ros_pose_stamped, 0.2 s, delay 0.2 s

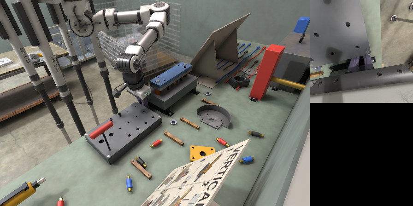R 617 -114 865, 6 21 -98, -96 30 1, 16. Base. Camera 966 -596 1343, -41 67 -62, 87 48 -5
pose: {position: {x: 0.6170, y: -0.1139, z: 0.8647}, orientation: {x: -0.590, y: 0.800, z: 0.068, w: 0.086}}
gripper: {position: 0.0160}
base: {forward: 0.0000, left: 0.0000, turn_left: 0.000}

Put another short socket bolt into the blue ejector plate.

pose: {position: {x: 0.6168, y: -0.1139, z: 0.8650}, orientation: {x: -0.590, y: 0.800, z: 0.068, w: 0.086}}
gripper: {position: 0.0000}
